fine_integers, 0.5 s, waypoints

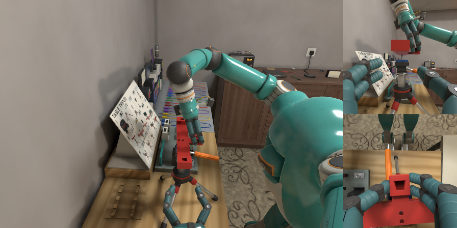R 408 -3 311, -31 3 -95, -6 100 5, 24, tips 0 -21 144, 12 20 146, -12 20 146. L 443 186 249, 12 -93 35, -99 -14 -4, 56, tips 0 37 145, 12 -36 146, -12 -36 146. Base. Camera 453 655 747, 6 -88 -47, -100 -8 1
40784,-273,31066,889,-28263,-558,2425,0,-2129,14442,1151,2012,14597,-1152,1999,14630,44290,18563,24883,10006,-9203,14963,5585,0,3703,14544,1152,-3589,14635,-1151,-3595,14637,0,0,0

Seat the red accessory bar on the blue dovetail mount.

40810,-255,30136,850,-28267,-606,930,0,1296,12580,1152,-678,13413,-1151,-798,13333,44292,18551,24846,10002,-9201,14965,5629,0,3727,14547,1151,-3619,14616,-1151,-3604,14630,1,-6,0
